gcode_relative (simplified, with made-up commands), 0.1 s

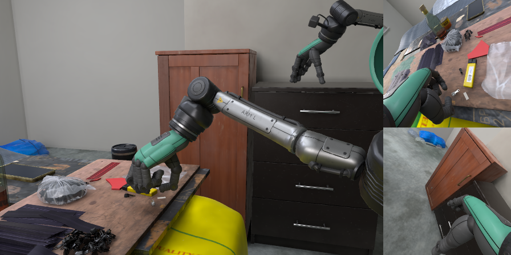R 533 29 219, 0 0 -100, 100 0 0, 96, tips 15 -12 123, 21 106 124, 4 106 125, -13 107 122, -28 104 102. L 352 650 22, 1 -1 -100, -29 -96 0, 7, tips 17 -31 106, 18 -62 107, 6 -43 73, -10 -40 66, -21 -39 59. Camera -190 865 278, 86 -47 -20, -49 -87 -1

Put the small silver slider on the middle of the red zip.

T2 G91 G1 X0.3 Y-0.6 Z-0.2 A0.0 B0.0 C0.0 S8.3
